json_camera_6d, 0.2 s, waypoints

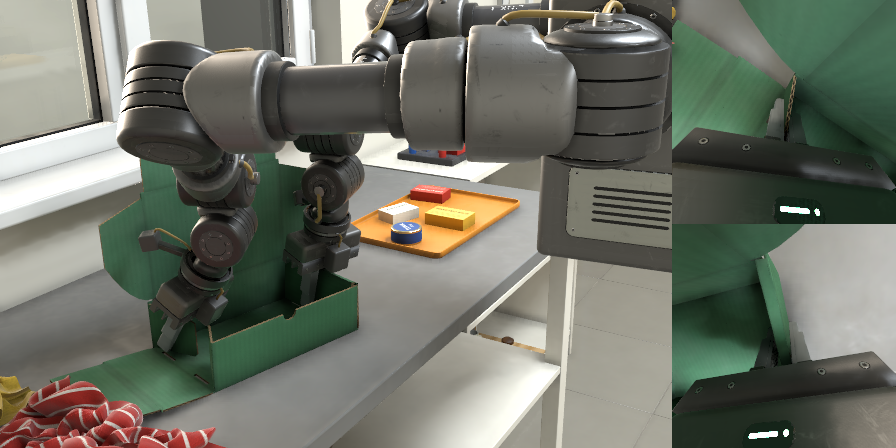R -34 114 1234, -14 85 50, 76 -23 61, 16. L -235 163 1127, -44 74 51, 47 -29 83, 3. Base. Camera 547, -4 -94 -34
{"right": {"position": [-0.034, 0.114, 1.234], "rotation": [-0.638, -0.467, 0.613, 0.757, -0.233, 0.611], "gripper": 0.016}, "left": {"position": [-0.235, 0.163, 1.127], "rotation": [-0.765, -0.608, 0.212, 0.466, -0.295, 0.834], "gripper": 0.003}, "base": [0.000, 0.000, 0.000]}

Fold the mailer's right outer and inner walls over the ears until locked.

{"right": {"position": [-0.034, 0.115, 1.238], "rotation": [-0.645, -0.466, 0.606, 0.753, -0.254, 0.607], "gripper": 0.000}, "left": {"position": [-0.235, 0.172, 1.131], "rotation": [-0.761, -0.606, 0.231, 0.473, -0.274, 0.837], "gripper": 0.000}, "base": [0.000, 0.000, 0.000]}
